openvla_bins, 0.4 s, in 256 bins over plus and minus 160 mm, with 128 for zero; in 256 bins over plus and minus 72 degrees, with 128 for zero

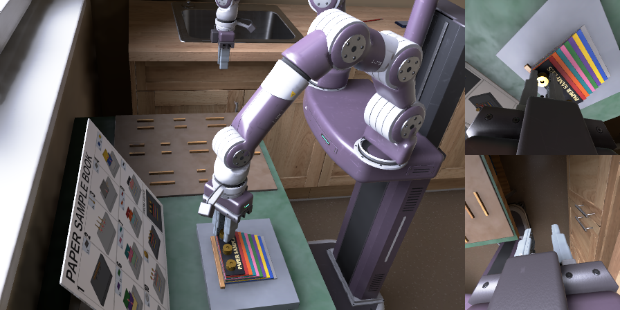R -33 -319 1482, -8 81 58, -19 -58 79, 32. L -18 167 933, -9 81 58, 77 43 -48, 19. Base. Camera 1555, 8 -81 -59

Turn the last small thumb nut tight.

128 128 128 128 128 128 86 128 128 128 126 140 136 0 128 128 128
